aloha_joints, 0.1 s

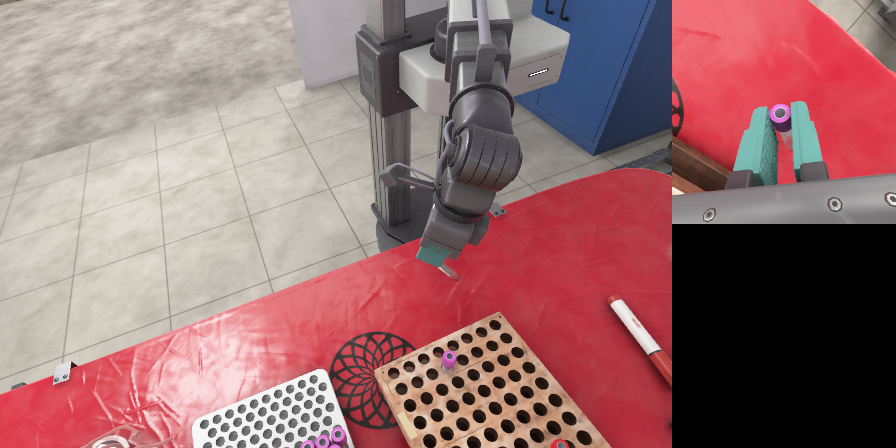R joints 31 62 62 -16 -89 -79, 474 -316 65, -14 -25 -96, -75 66 -6, 15. Torso joints 511. Camera 817 -530 561, -67 14 -72, 34 93 -13
[0.543, 0.062, 0.062, -0.286, -1.561, -1.385, 0.16, 0.511]

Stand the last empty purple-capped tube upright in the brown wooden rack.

[0.492, 0.073, 0.073, -0.457, -1.598, -1.375, 0.00, 0.511]
